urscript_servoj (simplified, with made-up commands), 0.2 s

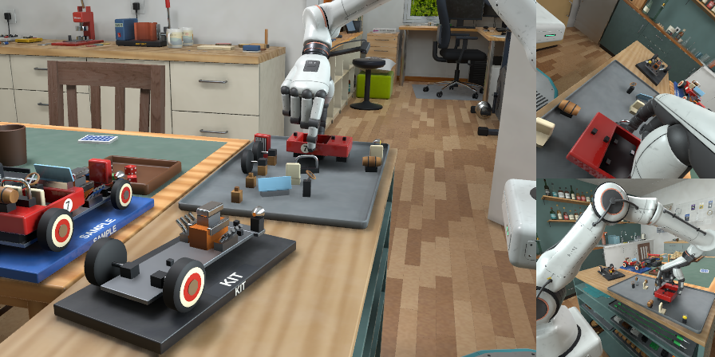R joints 25 37 78 0 103 -159, 607 -140 813, 0 0 -100, -5 100 0, 56, tips 21 14 177, 22 120 178, 9 61 94, -14 58 84, -30 58 76. Torso joints 363. Base. Camera 292 1183 1137, 30 -91 -30, -95 -31 1
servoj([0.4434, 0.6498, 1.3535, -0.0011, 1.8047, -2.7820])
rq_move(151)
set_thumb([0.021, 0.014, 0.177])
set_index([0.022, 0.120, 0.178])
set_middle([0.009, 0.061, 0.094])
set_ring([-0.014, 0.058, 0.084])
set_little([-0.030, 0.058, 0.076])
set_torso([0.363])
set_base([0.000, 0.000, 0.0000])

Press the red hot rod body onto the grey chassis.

servoj([0.4429, 0.6413, 1.3333, -0.0183, 1.8393, -2.7813])
rq_move(178)
set_thumb([0.024, 0.055, 0.170])
set_index([0.026, 0.079, 0.171])
set_middle([0.009, 0.061, 0.091])
set_ring([-0.015, 0.059, 0.081])
set_little([-0.030, 0.059, 0.074])
